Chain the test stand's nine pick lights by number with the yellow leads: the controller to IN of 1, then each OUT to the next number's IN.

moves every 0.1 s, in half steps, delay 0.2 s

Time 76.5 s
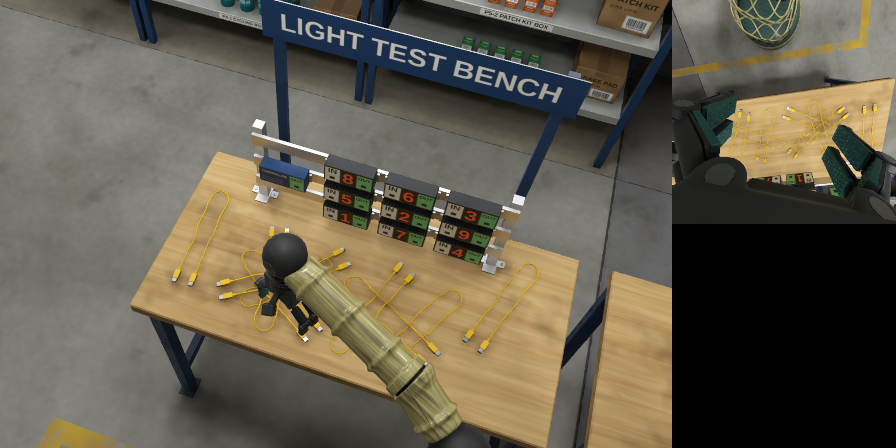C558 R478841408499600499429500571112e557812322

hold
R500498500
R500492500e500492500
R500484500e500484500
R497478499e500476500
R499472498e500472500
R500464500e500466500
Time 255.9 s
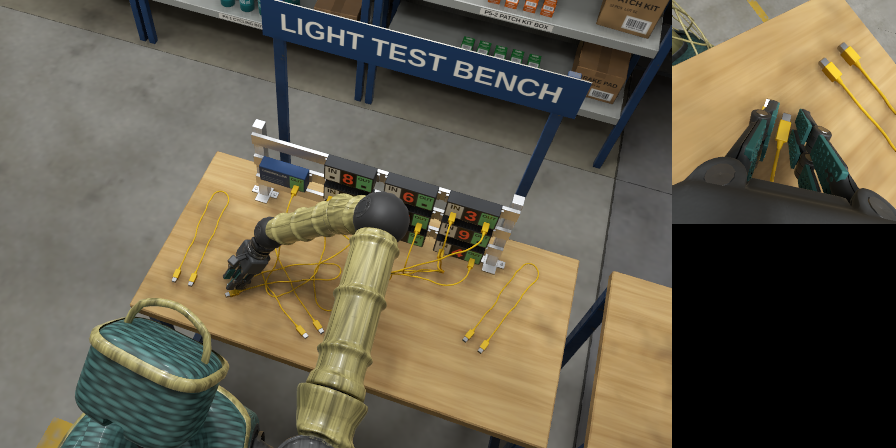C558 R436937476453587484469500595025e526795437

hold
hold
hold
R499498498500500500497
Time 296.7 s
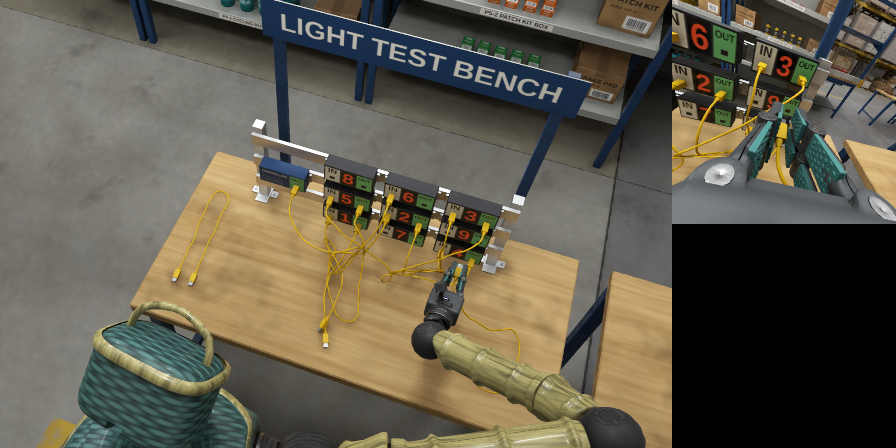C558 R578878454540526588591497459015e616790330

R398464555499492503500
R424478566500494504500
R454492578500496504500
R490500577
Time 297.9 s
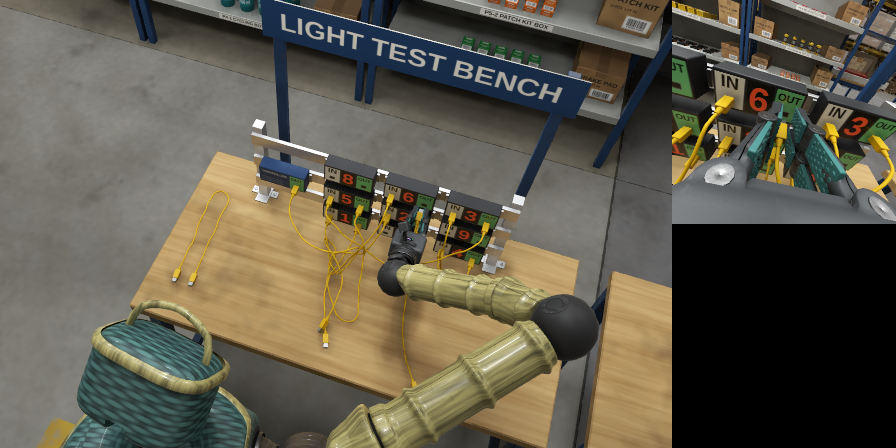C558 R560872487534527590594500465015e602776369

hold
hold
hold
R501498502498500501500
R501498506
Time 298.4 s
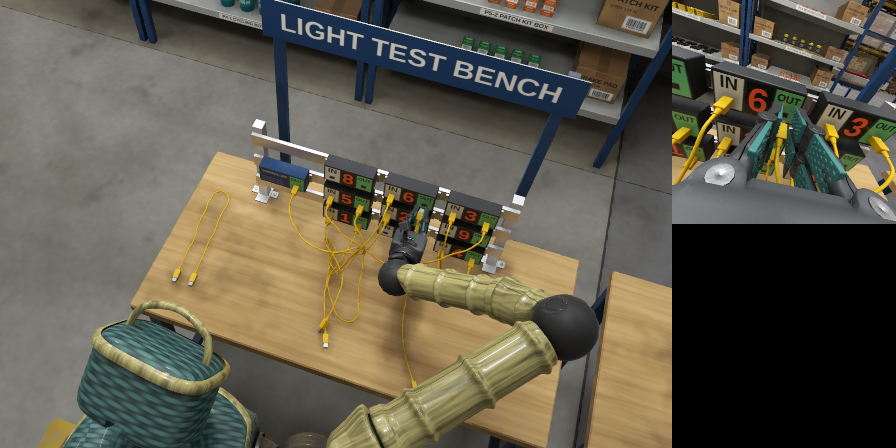C558 R560872487534527590594500465015e602776368

R502496508496500502500
R504496507
R504496507498500501500
R505498509
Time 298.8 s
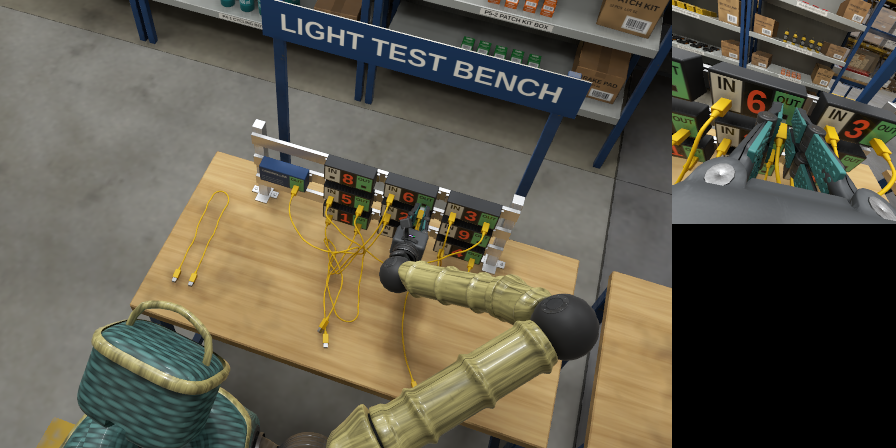C558 R561871488534529589593501465015e601775368

R503498510
R500500509
R500500509
R502498508
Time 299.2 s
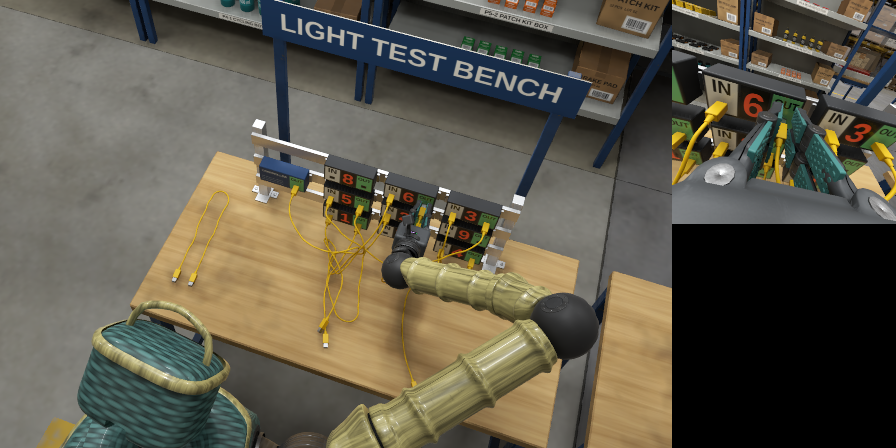C558 R562871490534530589593501465015e601775369

R504498512
R506500515500502500500
R498500501500500500500
hold
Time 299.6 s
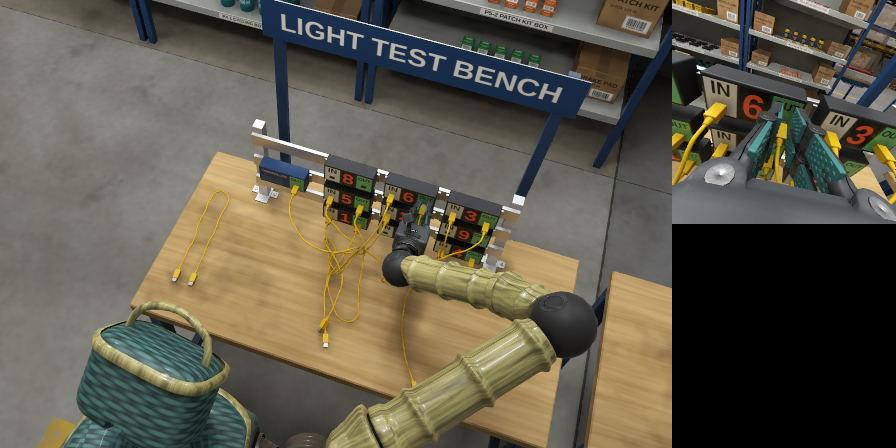C558 R562871492534531589593501464015e600774370

hold
hold
hold
R496500497
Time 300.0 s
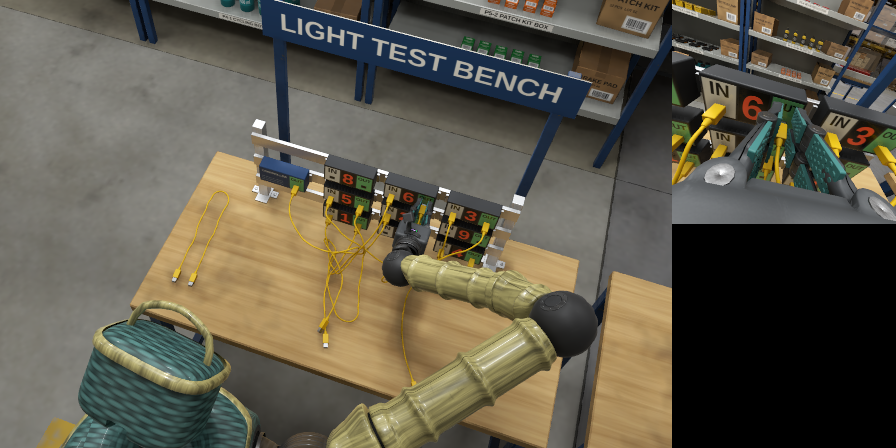C558 R562871492534530589594501465015e601775370

hold
R498500501500500500500
R500500504
R502498508
R504500512
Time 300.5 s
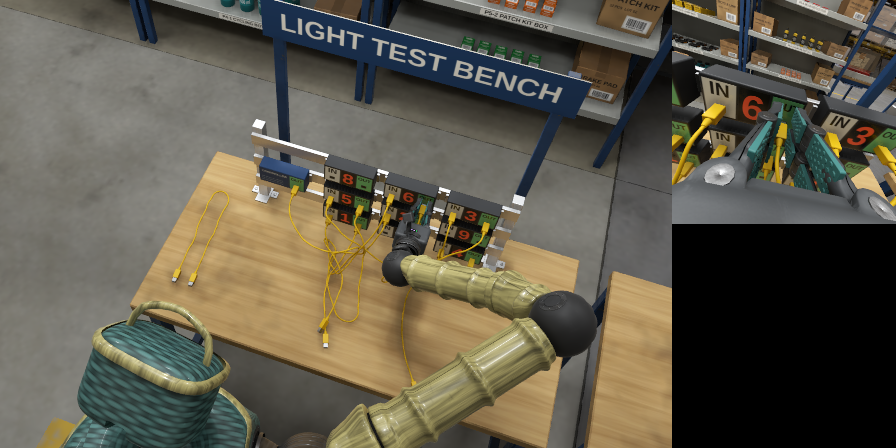C558 R562871492534530589593501464015e601775370

R504500516
R506500520
R507500523
R509500527
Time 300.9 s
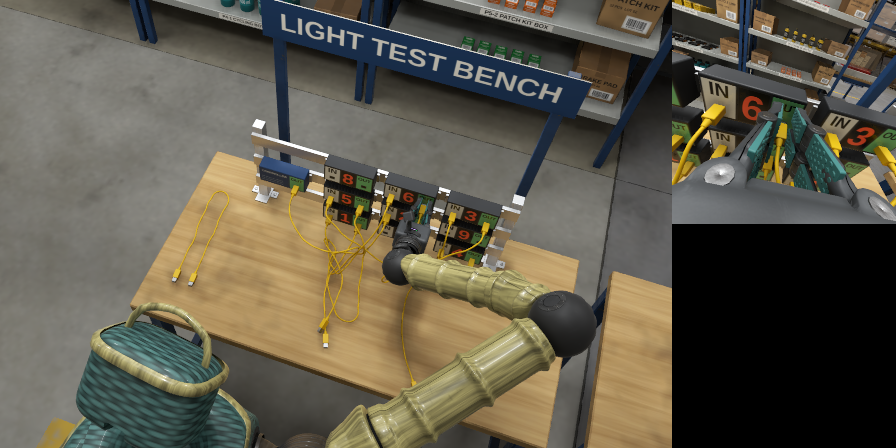C558 R562871492534531589593501464015e600774370

R510500528
R511500530
hold
R507500519
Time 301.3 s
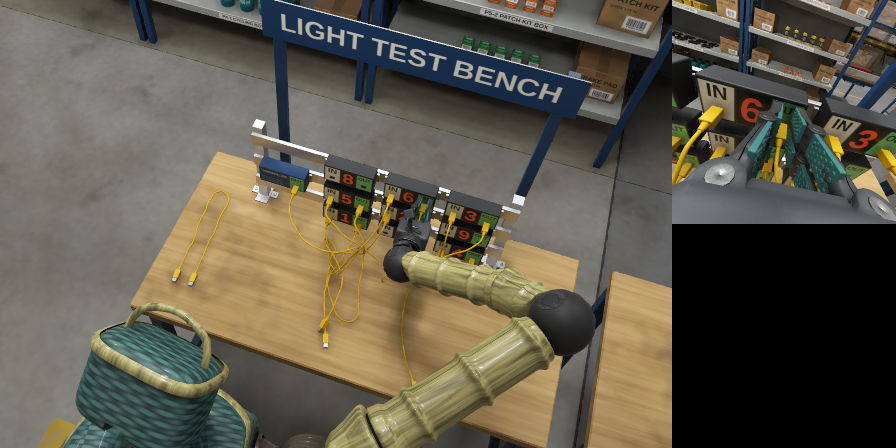C558 R563871493533532589594501465015e600774371

R505500513
R503498510
R501498506
R498498501
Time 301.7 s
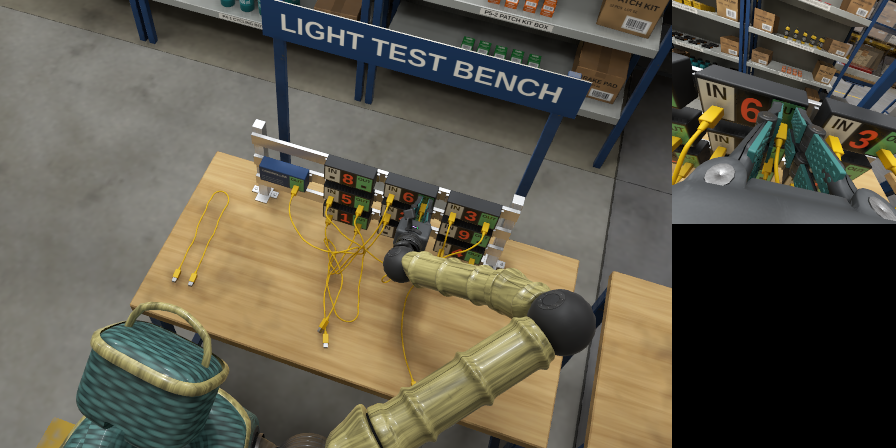C558 R563871493533532589594501465015e600774370

R497498499
hold
hold
hold
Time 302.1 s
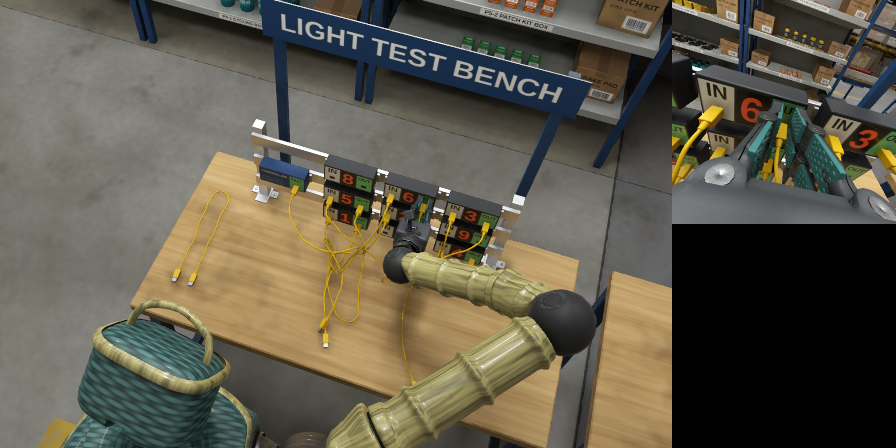C558 R563871493534530589594501465015e600775370

R497498499500500500521
hold
hold
hold
hold
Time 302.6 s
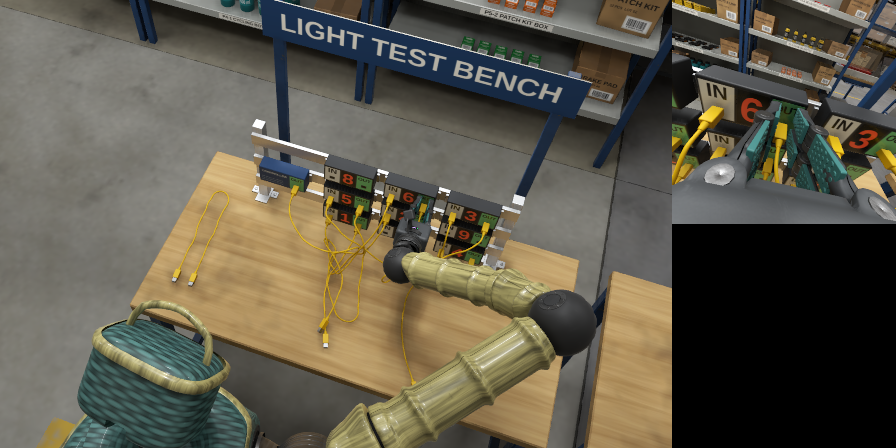C558 R563871493533531589594501465037e600775370

hold
R499498498
R494496485
R487492466
R480486443498498501500e515490463
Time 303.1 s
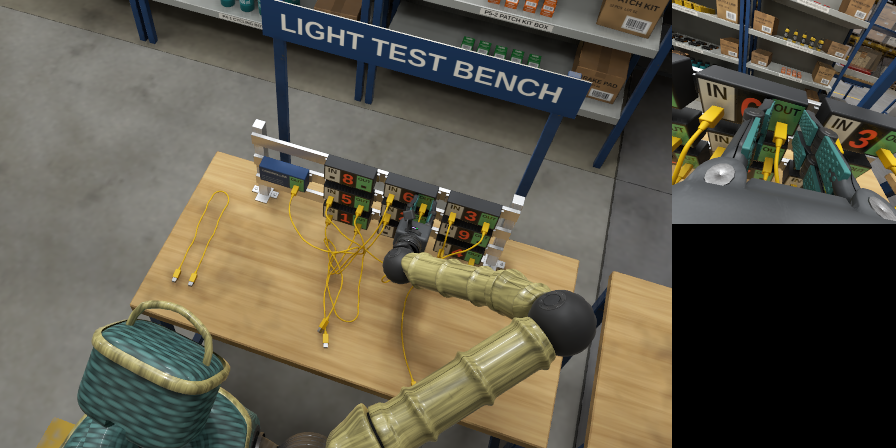C558 R563871493534530589593501465036e601775369

R474482428494494501500
R479488434480484501500e528490420
R489502456468472503500e524478416
R496508471463464503500e504454435
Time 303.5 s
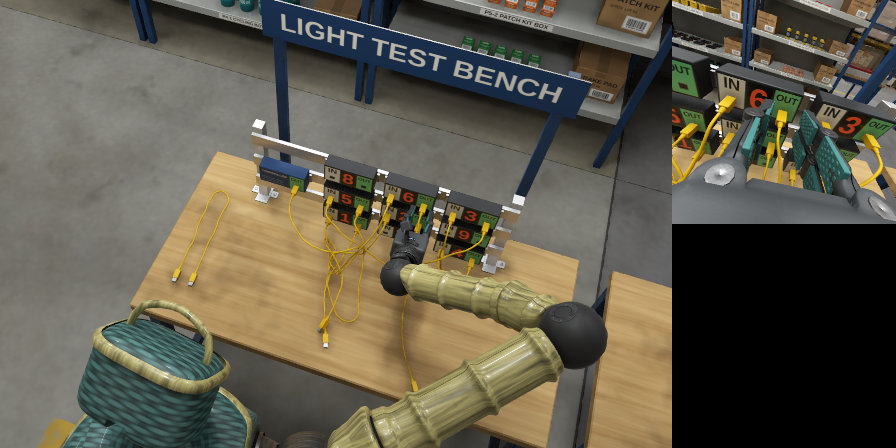C558 R558868480530535589595500468036e606773357

R497512477462462504500
R494512476461462502500
R493510474462464500500
R495510473463464499500
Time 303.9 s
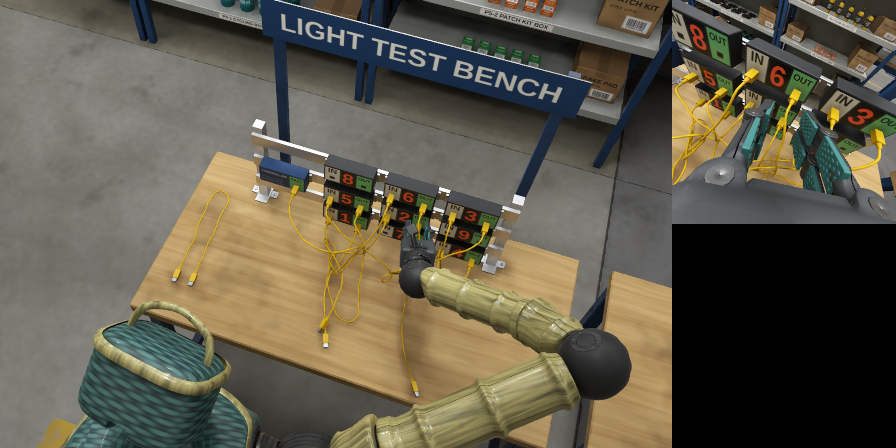C558 R557870473506558581600498494036e604759347

R501512472464462496500
R502516470464460492500
R499516471466458491500
R498520465466446486500e387428590
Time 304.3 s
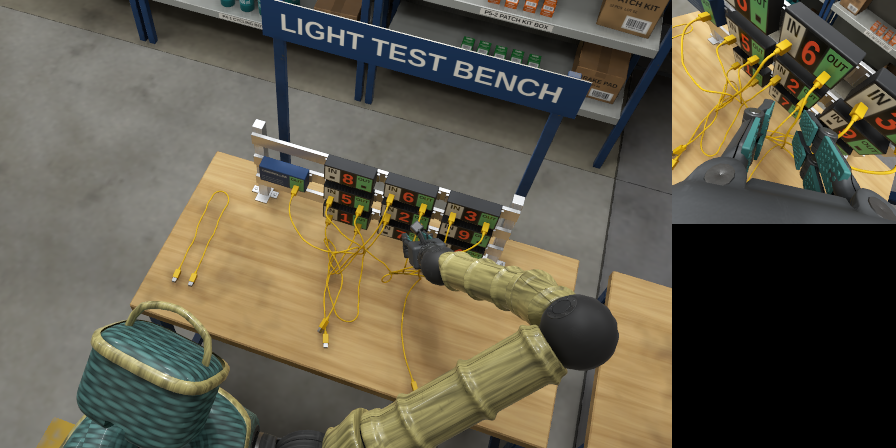C558 R557873466487577562597498523036e585734357

R498528454467432483500e394450591
R500536444474422484500
R502540443484418486500
R505542441490416489500
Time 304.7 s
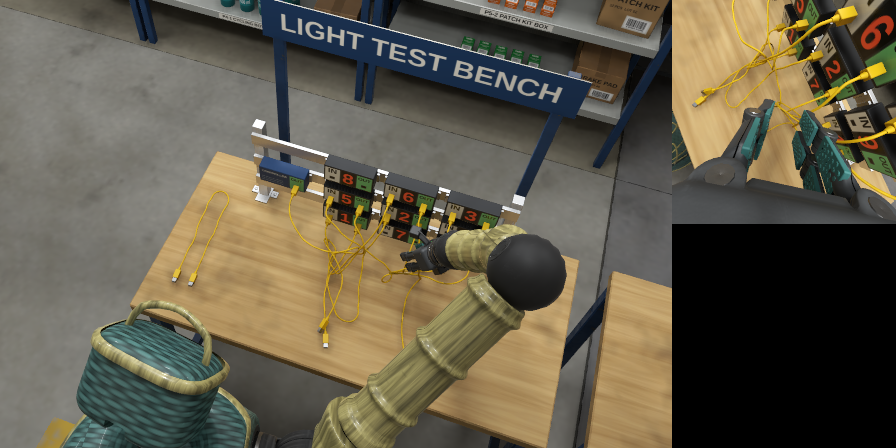C558 R557878457474591533577499563036e567725373

R505546439495414494500
R501548441498414496500
R499550442499414498500e534544509
R501554441500416500500e531546513
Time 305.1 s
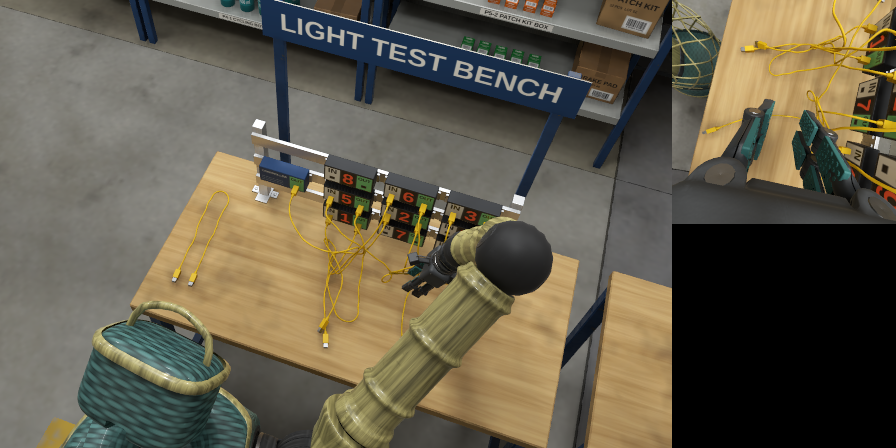C558 R558887444466594508523500597036e571731377

R504556442498416501500e524548521
R502558443495416507500
R500560444490418512500
R500560444481422516500
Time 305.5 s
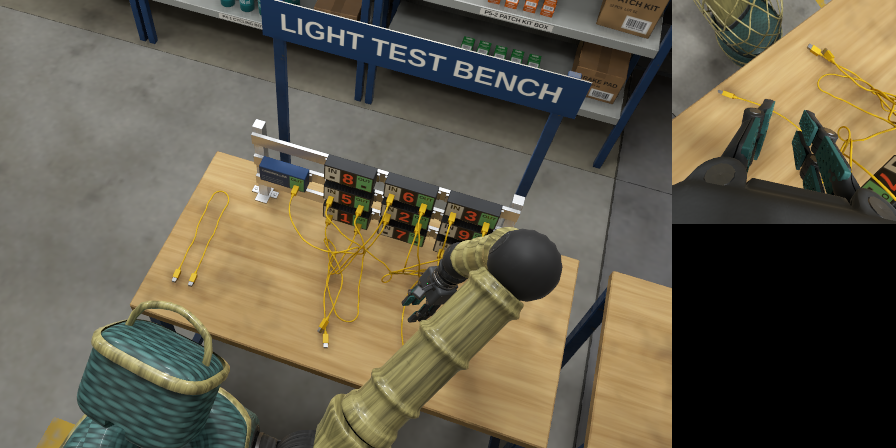C558 R558899431467593485459500591036e577743381

R502560447472424519500
R502558447462428522500
R501556450455434521500e467600593
R501554454449440515500e449604601
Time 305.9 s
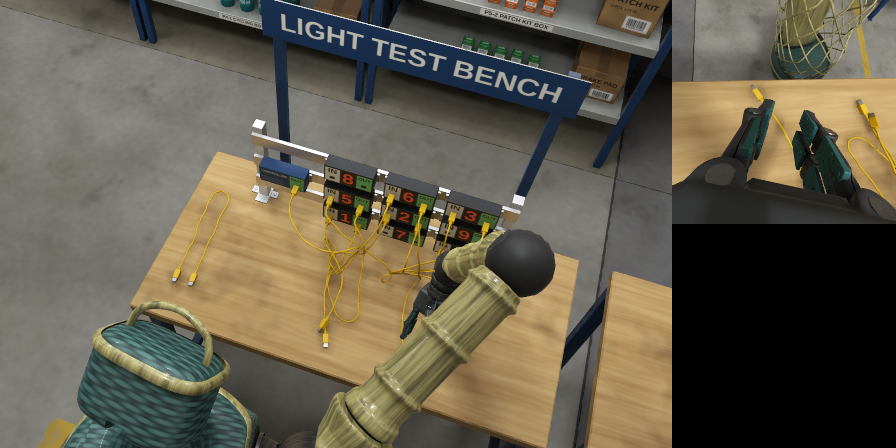C558 R559913418473583451414502552036e577760395

R503550458448446509500
R502544465451454505500
R501538470456460502500
R499528476464468500500
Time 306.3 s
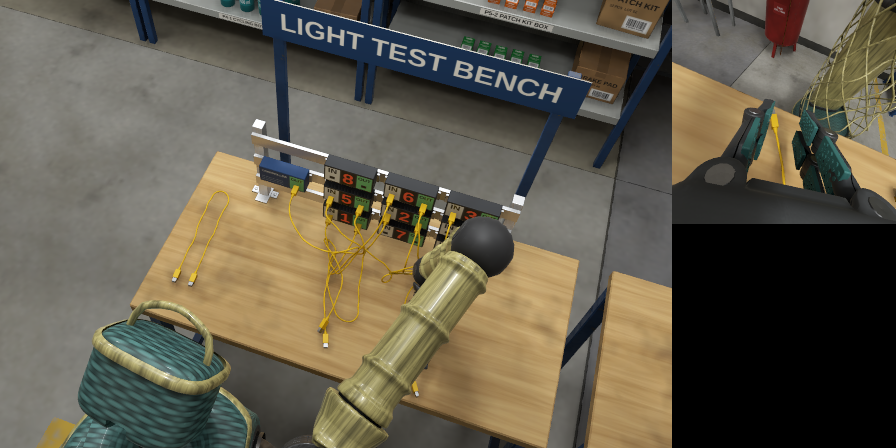C558 R560924409494555416400503509036e564783416

R500520482475476499500
R501514488484484499500
R500510491489488501500
R500506496494494501500
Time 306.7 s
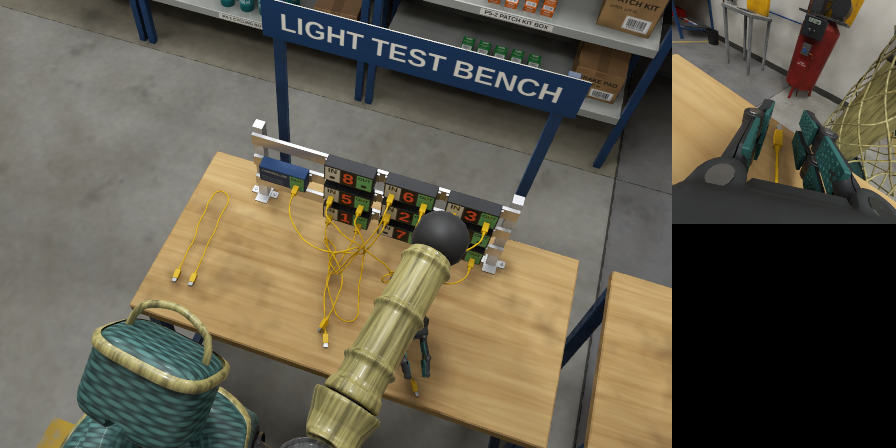C558 R560930404513533406401501487036e552796426

R499502498497496499500
hold
hold
hold
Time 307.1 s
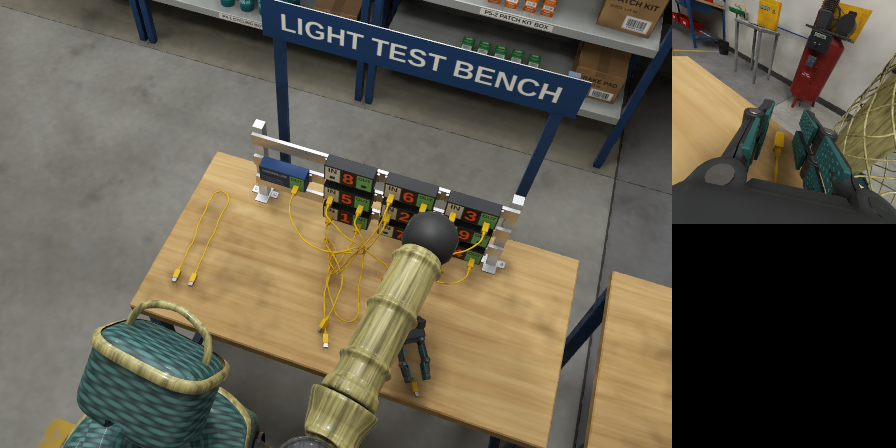C558 R560931403517528406402500482036e550798427

R497514495503500501489
R495528491e506522499
R496526493
R497518499
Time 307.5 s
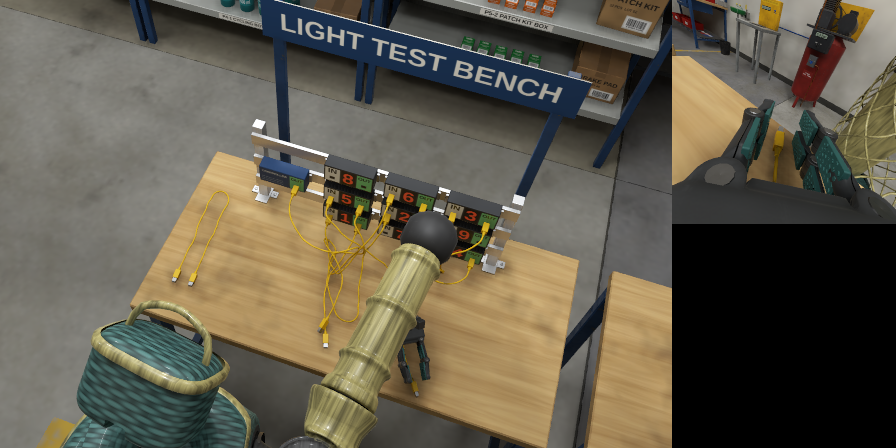C558 R560933403517530406402500482026e551800427

R498510501
hold
R499500498
hold
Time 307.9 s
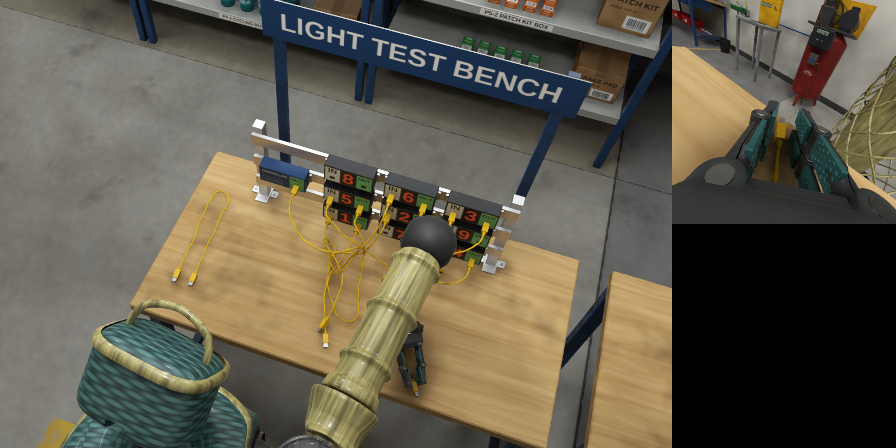C558 R559937402517530406402500482025e550803427

R500500500
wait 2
R497500499502500499475
hold
R500498500
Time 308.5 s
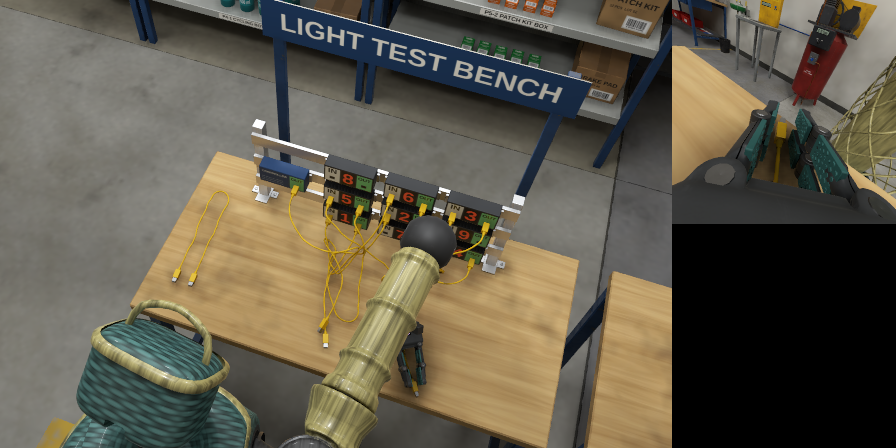C558 R559937402517530406402500482023e550803427

hold
hold
hold
R498472501503502501500
R494444505508506498500
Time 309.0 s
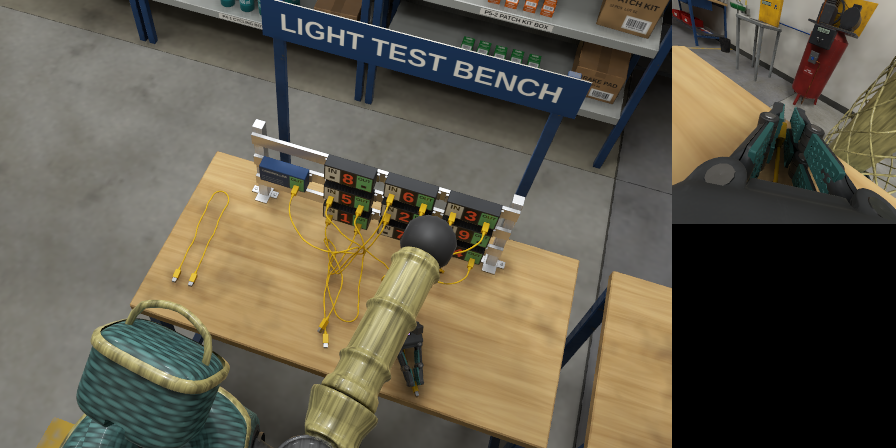C558 R559937402518530406402500482012e550802427

R485442519528518492500e531404468
R477456530550530488500e546386449
R474464536562540484500e550378436
R472468542563546483500e544384432
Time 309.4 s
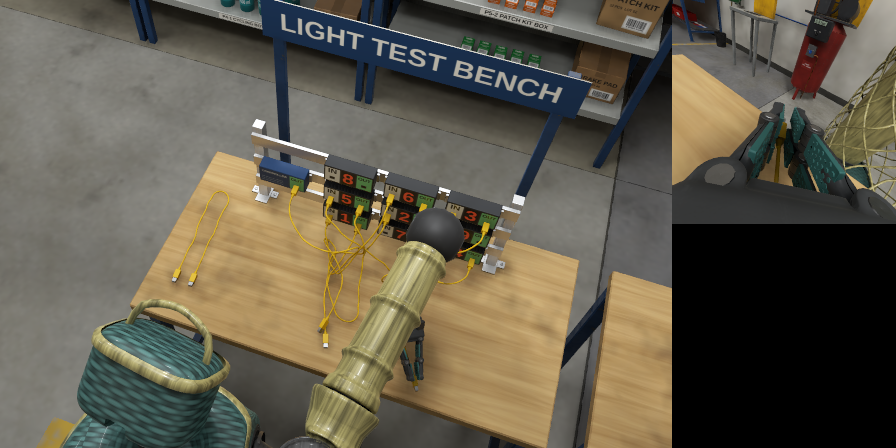C558 R557928405511544411401506491012e556783421

R471470544561552482500e541392427
R469472545561556482500e531402430
R470476542559556483500e515412438
R472478542557558484500
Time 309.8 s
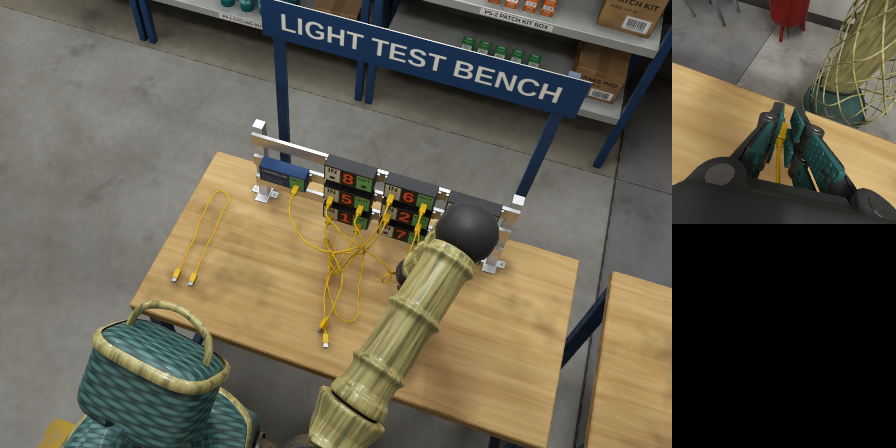C558 R551921414493580440407516532012e564759406

R474480541553560484500
R475482542553562484500
R472486542553562486500
R472486542554560488500
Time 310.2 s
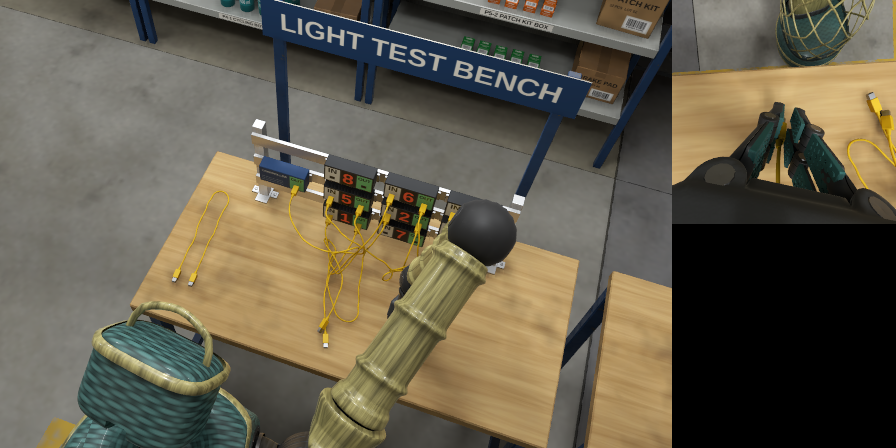C558 R546917423488598483432504574012e559743400

R475490540554558488500
R477492539553558489500
R479496538554556488500
R479498538556554487500e429550568
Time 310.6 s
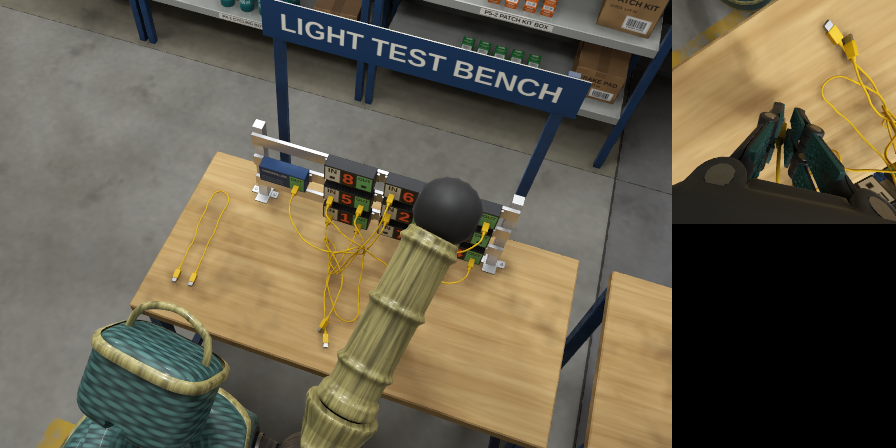C558 R540914433500596527471474592012e540739409

R478500536559550488500e448572570
R476500537559546488500e466592565
R478504536561542487500e475612565
R478506536565538487500e479632565
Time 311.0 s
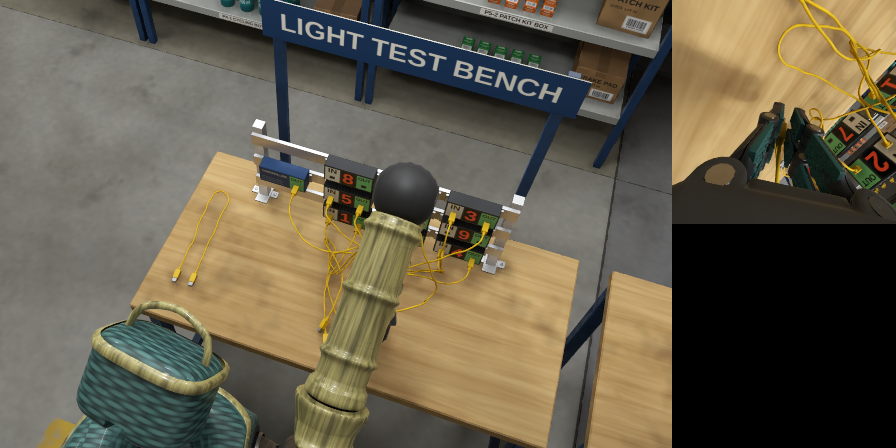C558 R536913441526576560502438578012e529752423

R476508537569532485500e476650562
R473512539571528481500e470664556
R477516548569522480500
R491520570558514481500
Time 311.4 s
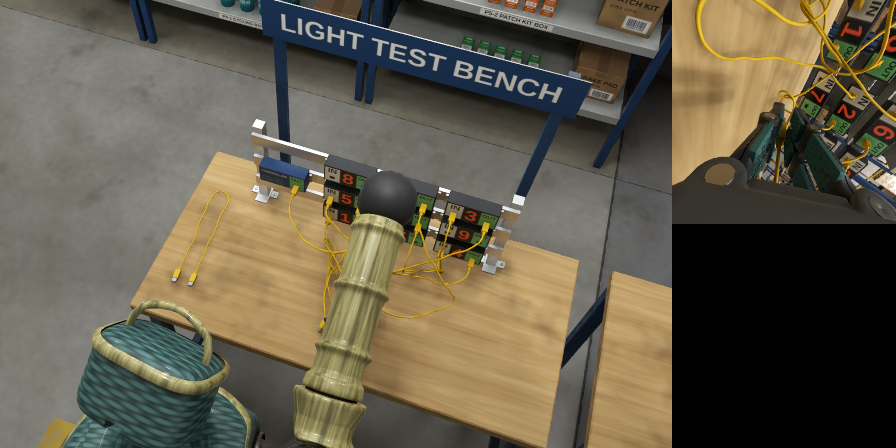C558 R531913450551537578510408537012e524782435

R509520592540508486500
R527518605520504494500
R534514606e500506500
R534512600e494498501
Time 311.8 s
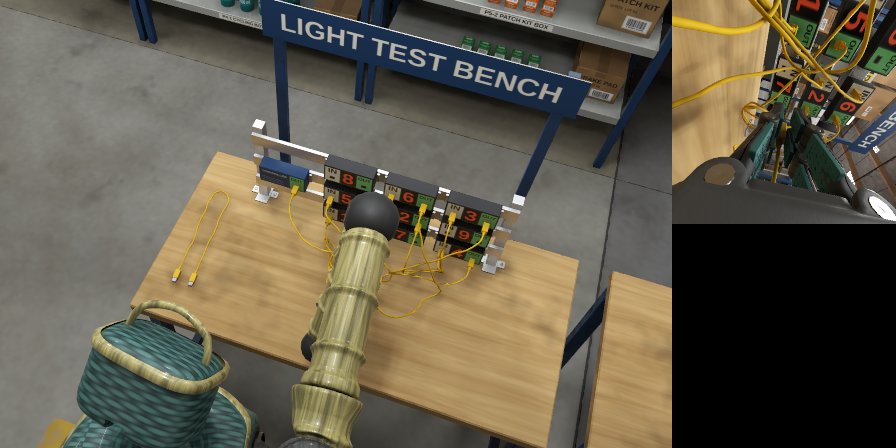C558 R531916464561501579500400502012e521799439

R524514591e498502501
R506518578e496512502
R491524561e487522505
R480526540497498499500
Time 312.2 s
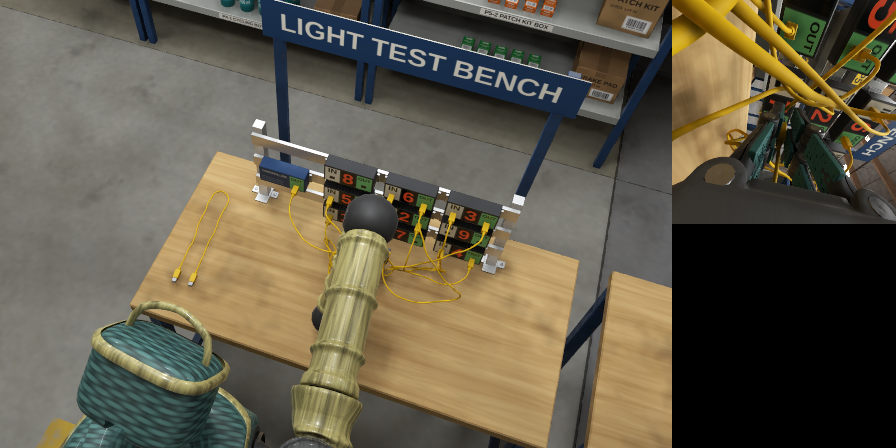C558 R538919488562499579500400498012e521801439

R477522525
R482516514
R491508509
R496506505
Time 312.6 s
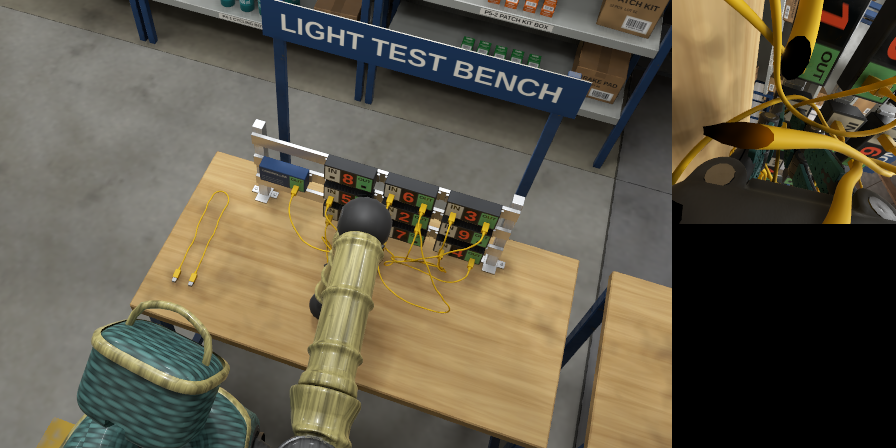C558 R534924496561499579500400499012e517805440

R496504502
hold
hold
hold
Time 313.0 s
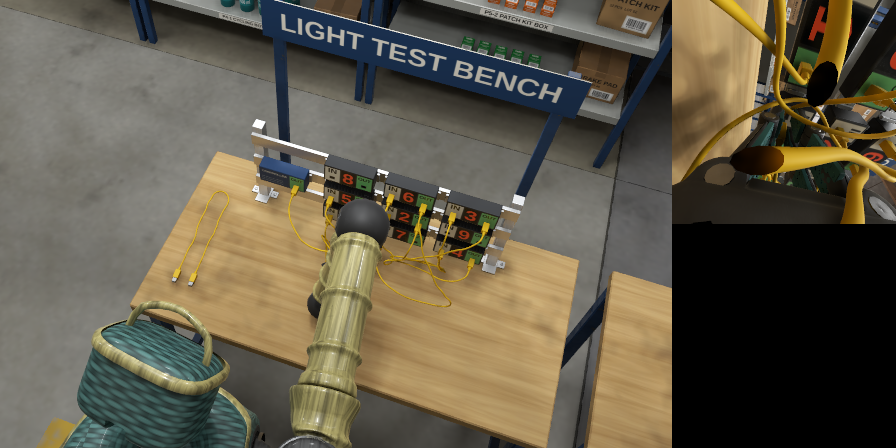C558 R534925497561500579500400500012e517806440

R498500501
hold
hold
hold
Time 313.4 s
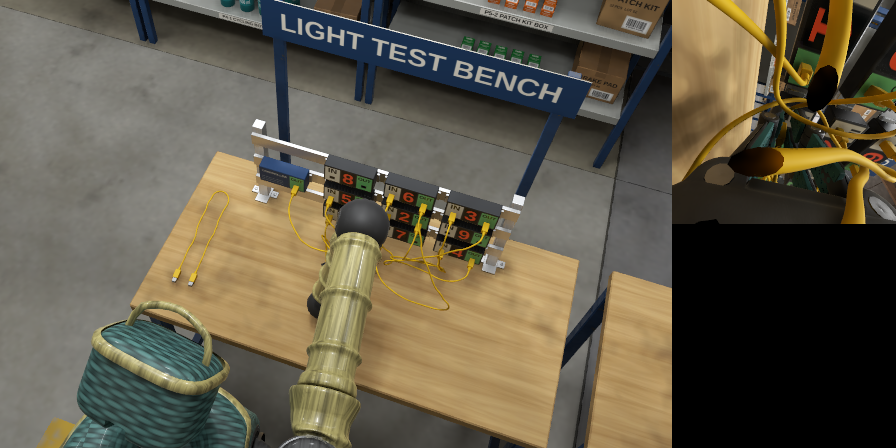C558 R534925497561500579500400500012e517806440

hold
hold
hold
hold
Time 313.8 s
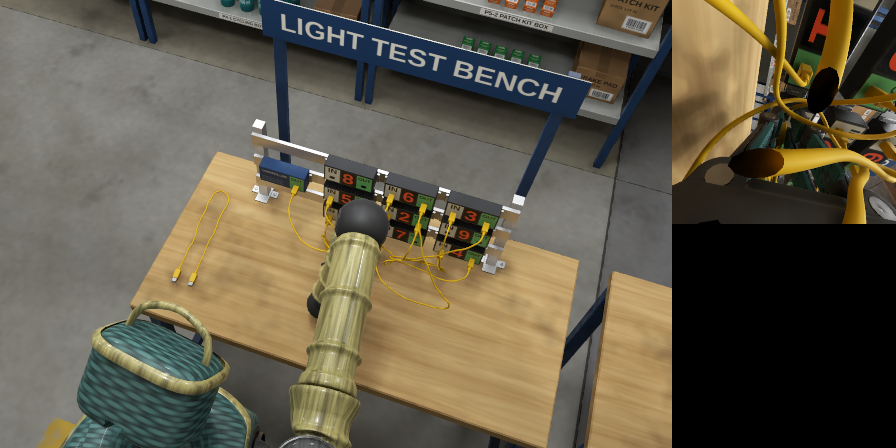C558 R534925497561500579500400500012e517806440

R501498502500502500500
R503496505502506499500
R504494507502508499500
R504494507503508501500
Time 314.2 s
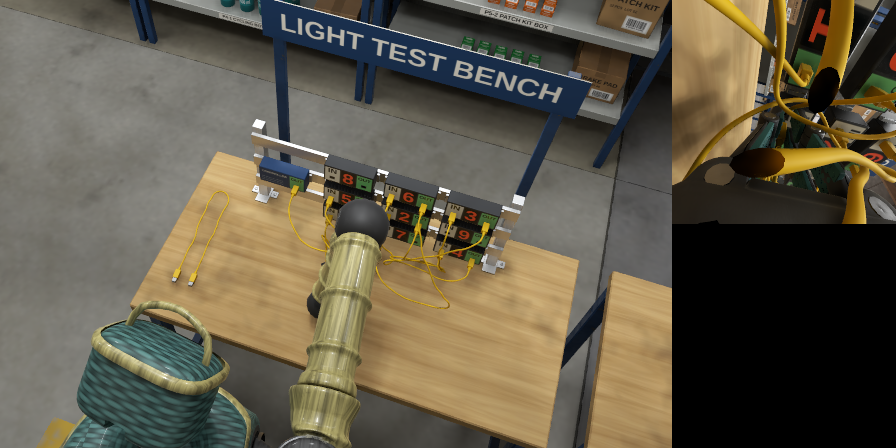C558 R534925497562500579500400500012e517806440

R505494509503506501500
R505496509502504499500
R503498510
R503500510500502500500
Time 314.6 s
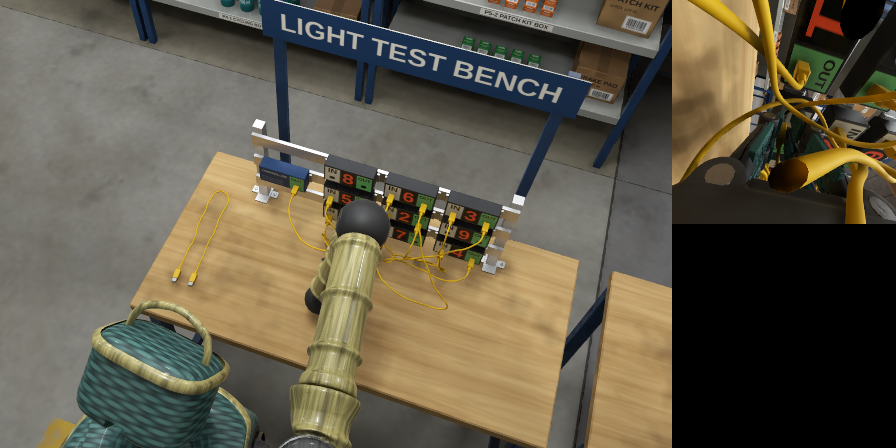C558 R535923499566498575500400498012e517807440

R503500510
R503498510
R504500512
R505500513
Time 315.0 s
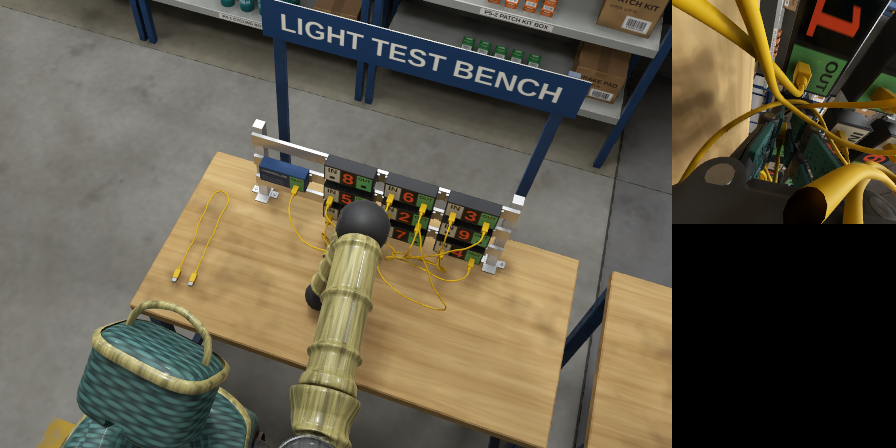C558 R536923501567498574500400498012e517807440

R506500515
R506500517
R500500500
hold
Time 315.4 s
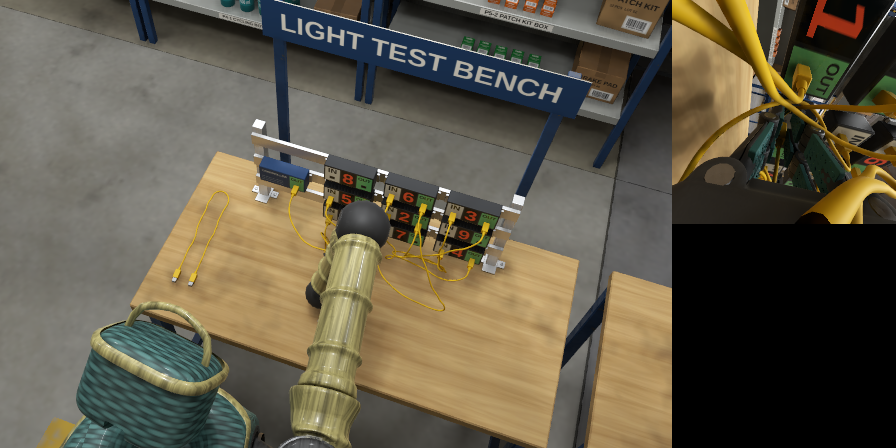C558 R536923502567498574499400498012e517808440

hold
hold
hold
hold
